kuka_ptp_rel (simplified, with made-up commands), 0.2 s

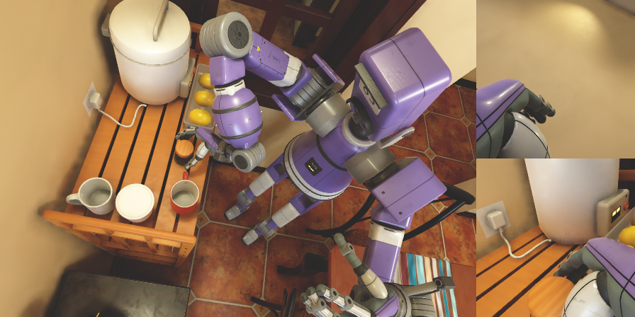R joints 139 31 -139 135 79 -99 -144, 379 -261 57, 62 -22 -75, -34 -94 0, 83, tips 15 -2 125, 21 95 126, 4 96 125, -13 95 122. L joints 61 38 4 123 76 -51 80, 402 145 442, 15 -98 11, -88 -18 -43, 96, tips 15 12 123, 21 -106 124, 4 -106 125, -13 -107 122. Torso joints 533. Camera 609 24 870, -39 -20 -90, -78 59 21

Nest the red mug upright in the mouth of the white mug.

R: PTP_REL {A1 1.21, A2 0.13, A3 0.90, A4 0.87, A5 1.50, A6 -0.63, A7 -0.12}
R: GRIP(82.9)
